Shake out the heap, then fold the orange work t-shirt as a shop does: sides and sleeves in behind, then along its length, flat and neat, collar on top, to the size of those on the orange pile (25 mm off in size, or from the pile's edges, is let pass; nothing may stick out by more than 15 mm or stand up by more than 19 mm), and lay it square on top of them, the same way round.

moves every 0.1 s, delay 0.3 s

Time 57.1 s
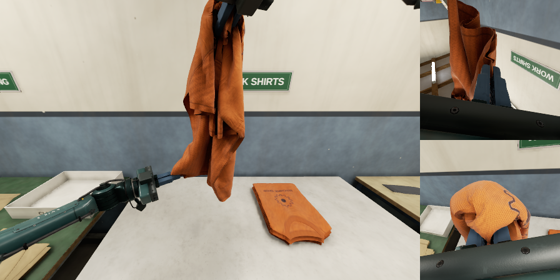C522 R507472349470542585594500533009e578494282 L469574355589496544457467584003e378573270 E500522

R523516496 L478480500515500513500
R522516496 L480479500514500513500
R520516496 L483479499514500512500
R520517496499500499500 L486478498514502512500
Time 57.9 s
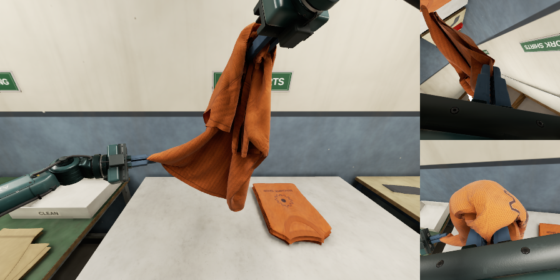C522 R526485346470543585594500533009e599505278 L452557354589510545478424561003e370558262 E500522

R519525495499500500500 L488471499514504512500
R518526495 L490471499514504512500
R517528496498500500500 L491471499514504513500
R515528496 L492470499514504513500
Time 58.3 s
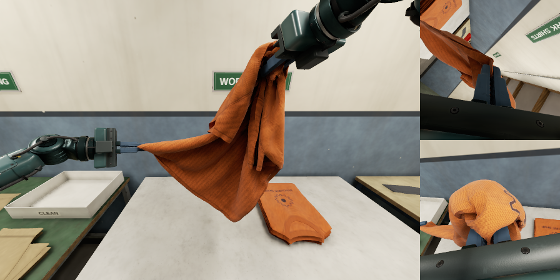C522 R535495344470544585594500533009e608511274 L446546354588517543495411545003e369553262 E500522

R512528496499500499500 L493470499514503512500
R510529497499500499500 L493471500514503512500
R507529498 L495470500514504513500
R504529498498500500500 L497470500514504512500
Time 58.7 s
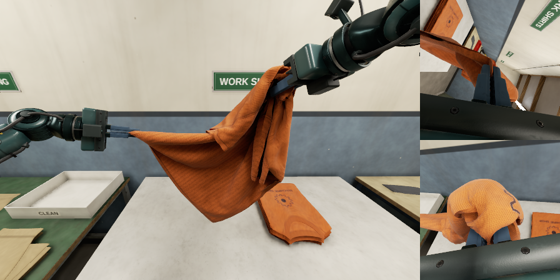C522 R541506342470546584594500533009e615519270 L443534353587525543514404526003e370549264 E500522

R502529499498499499500 L501470500514505512500
R500529499 L503471500514507512500
R498530499499499499500 L505470499514507512500
R497531499498499500500e504508496 L507470499513507511500
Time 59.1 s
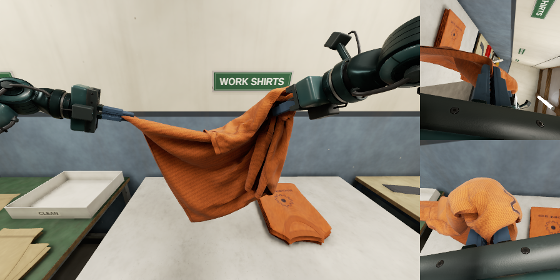C522 R543518341470547583594500533009e620525267 L441522353584531544532405505003e372545268 E500522

R497531500498499500500 L509469499513507511500
R496531500498499499500 L511469499513507512500
R496532499 L513469498514507512500
R495532499498499499500 L514470498514508512500
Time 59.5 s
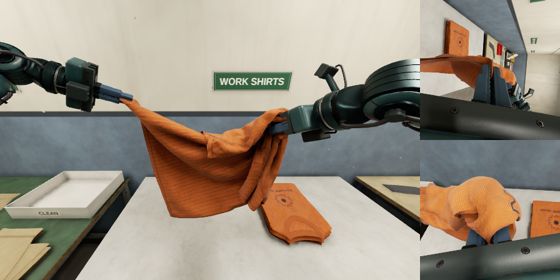C522 R543531341470549582594500535009e622530265 L443509353583536542547413483003e377538275 E500522

R495531499 L513471499513507511500
R494531500498499500500 L514472499513507511500
R494531500498499500500 L514473499513507511500
R493531500499499499500 L514474499514508511500
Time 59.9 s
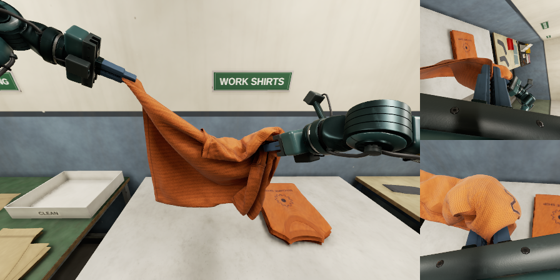C522 R541544341469552580593500536009e623534265 L449497352581542541557428461003e384530281 E500522

R491530500499499499500e497506507 L515475499513509511500
R488530500498498499500e496505509 L516475499513509511500
R487530500e495507511 L517475498513510511500
R485530500499498499500e493510514 L518476498513510510500
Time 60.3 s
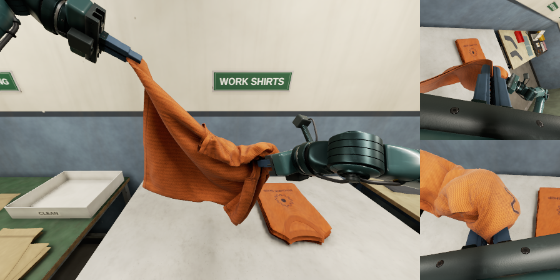C522 R538557341469553579593500537009e623538267 L454486351578547541562447442003e392520286 E500522

R483529500499498500500e490511516 L520477499513509510500
R480529501498498500500e487511519 L521478499513509511500
R479530501e485511520 L521479499512510511500
R480528501499499499500e486509519 L521479499512509510500
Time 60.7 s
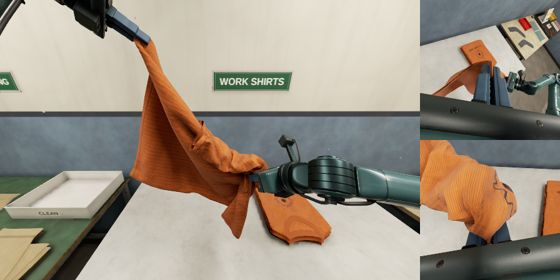C522 R532570342468555577592500539009e620541272 L462476351576551539559468426003e403510288 E500522

R483523501499499499500 L518483499510507508500
R487516500 L513488499508505506500
R493509500499499500500 L506494500504503503500
R498503500 L502497500502501501500
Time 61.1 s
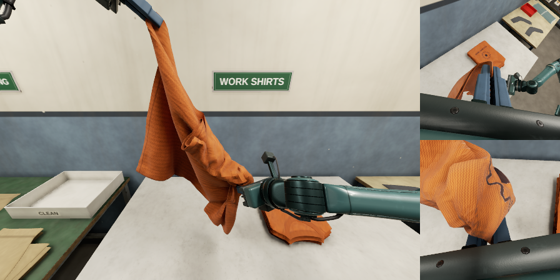C522 R524582343467557575591500541009e615546280 L471467350573556538552491415003e418499287 E500522

hold
L500500500500500500500
hold
L500500500
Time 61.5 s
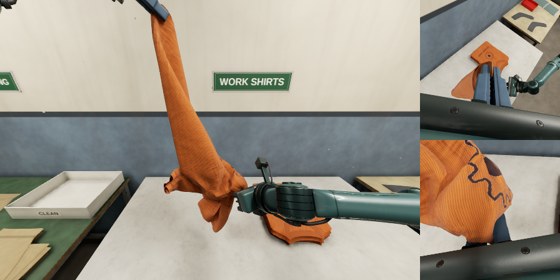C522 R521585343466558574591500541009e612548283 L473465350573557539548498413003e424495286 E500522

hold
hold
hold
hold
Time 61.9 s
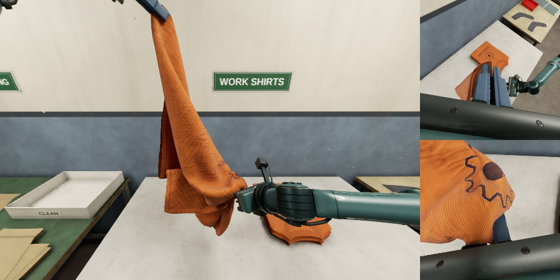C522 R521585343466558574591500541009e612548283 L473465350573557538548497413003e424495286 E500522

hold
hold
hold
hold
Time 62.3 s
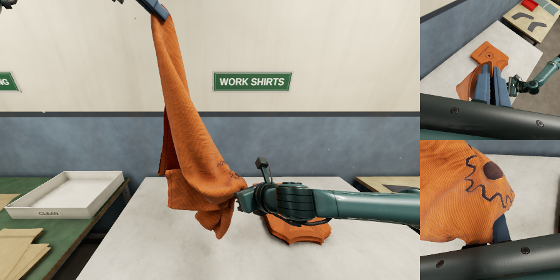C522 R521585343466558574591500541009e612548283 L473465350573557538548497413003e424495286 E500522

hold
hold
hold
hold
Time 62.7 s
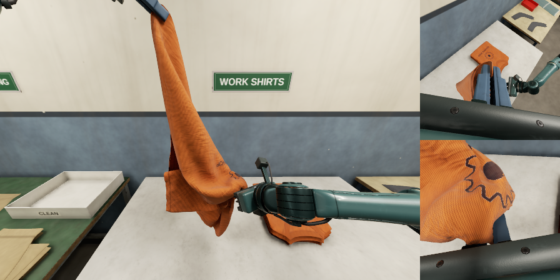C522 R521585343466558574591500541009e612548283 L473465350573557538548497413003e424495286 E500522

hold
hold
hold
hold
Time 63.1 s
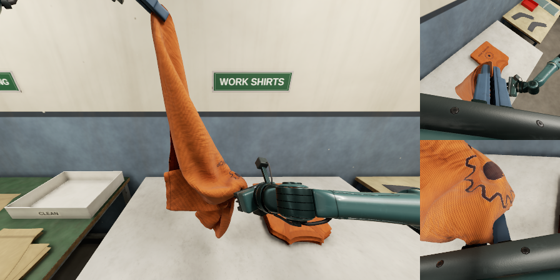C522 R521585343466558574591500541009e612548283 L473465350573557538549497413003e424495286 E500522

hold
hold
hold
hold
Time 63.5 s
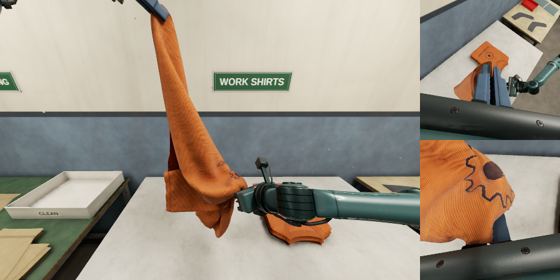C522 R521585343466558574591500541009e612548283 L473465350573557538549497413003e424495286 E500522

hold
hold
hold
hold
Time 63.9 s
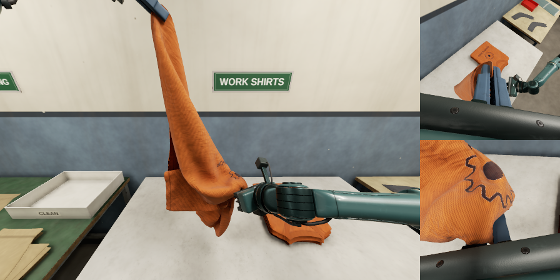C522 R521585343466558574591500541009e612548283 L473465350573557538549497413003e424495286 E500522

hold
hold
hold
hold
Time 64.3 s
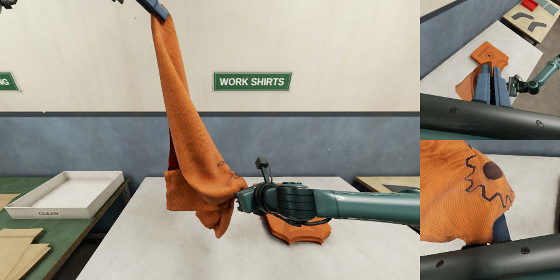C522 R521585343466558574591500541009e612548283 L473465350573557538549497413003e424495286 E500522

hold
hold
hold
hold
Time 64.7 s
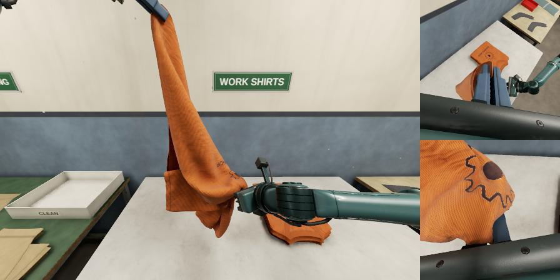C522 R521585343466558574591500541009e612548283 L473465350573557538549497413003e424495286 E500522

hold
hold
hold
R499502500498499499510
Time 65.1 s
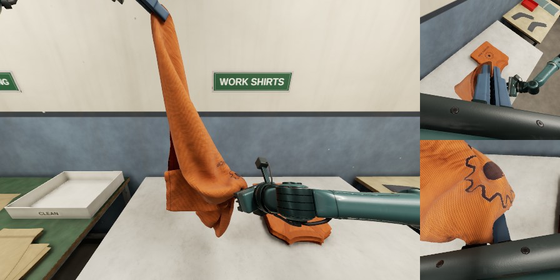C522 R521585343466558574591500541009e612548283 L473465350573557538549497413003e424495286 E500522

R497504501496499498519
R496506501494499497500
R496507501492498495517
R498507501490498495500
R499507500490499495512
R500506500490499495500
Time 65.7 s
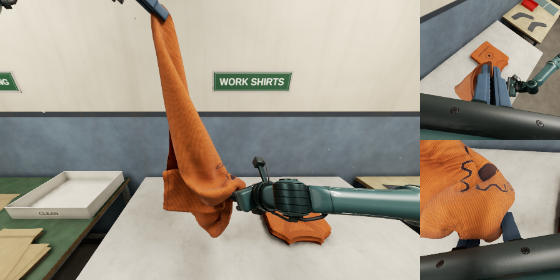C522 R520587343467562571591500542028e611546285 L473465350573557538549497413003e424495286 E500522

R499506500491499495507
R501504500492499495500
R504503497492499496500
R513500492494498497500
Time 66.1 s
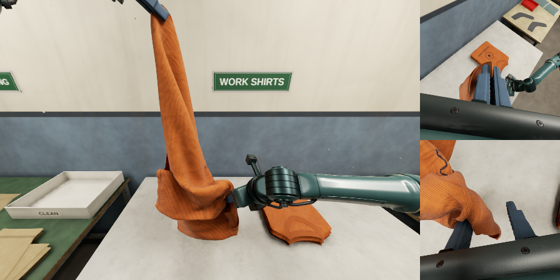C522 R520590343470574560590500544049e607543288 L473465350573557538549497413003e424495286 E500522

R522499488496497498500
R528498485498497499500
R528498484498497499500
R526498485499496500500
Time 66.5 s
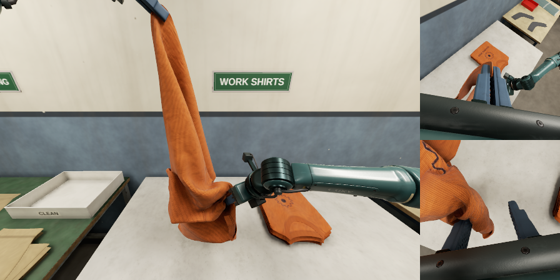C522 R522591342474582551589500546055e607541288 L473465350573557538549497413003e424495286 E500522

R524498486501495500500
R523498486502495501500
R522498487501496501500
R519498489501497501500
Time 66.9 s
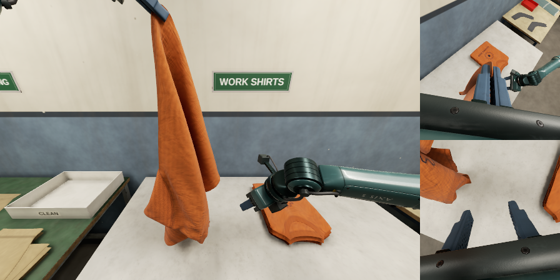C522 R533590336472583548586500550055e616542278 L473465350573557538548497413003e424495286 E500522

R513498492501497501500
R507499496
R502500499
hold
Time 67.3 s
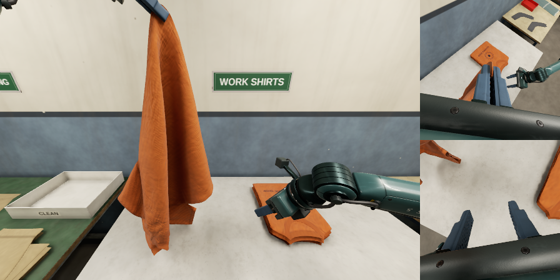C522 R542589330468582548583500556055e624543266 L473465350573557538548497413003e424495286 E500522

hold
hold
hold
hold
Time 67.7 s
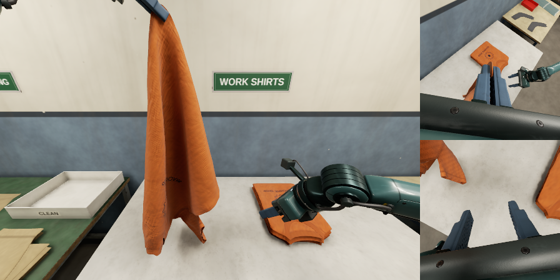C522 R544589329467581548582500557055e625544263 L473465350573557538548497413003e424495286 E500522

hold
hold
hold
hold
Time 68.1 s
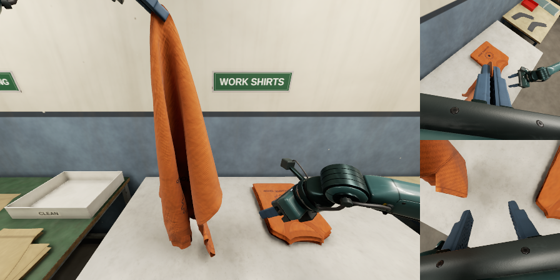C522 R544589329467582548582500557055e625544263 L473465350573557538548497413003e424495286 E500522

hold
hold
hold
hold
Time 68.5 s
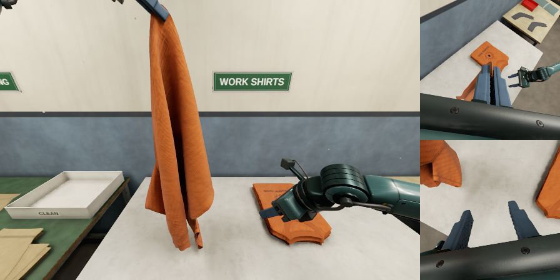C522 R544589329467582548582500557055e625544263 L473465350573557538548497413003e424495286 E500522

hold
hold
hold
hold
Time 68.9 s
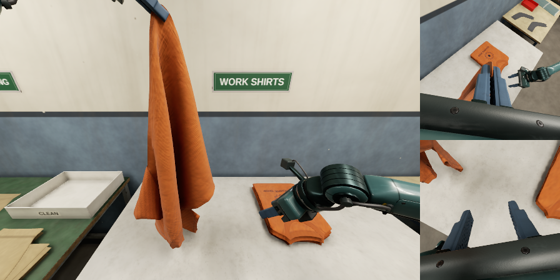C522 R544589329467582548582500557055e625544263 L473465350573557538548497413003e424495286 E500522

hold
hold
hold
hold
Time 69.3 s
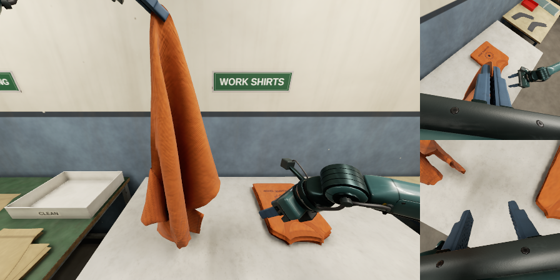C522 R543589329467582548582500557055e625544263 L473465350573557538548497413003e424495286 E500522

hold
hold
hold
hold
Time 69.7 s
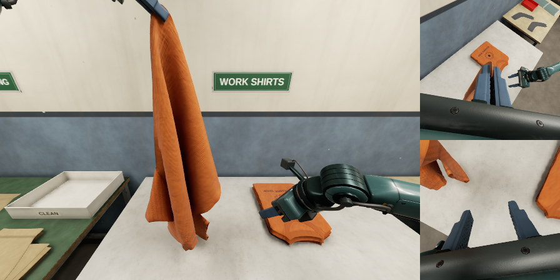C522 R544589329467582548582500557055e625544263 L473465350573557538548497413003e424495286 E500522

hold
hold
hold
hold
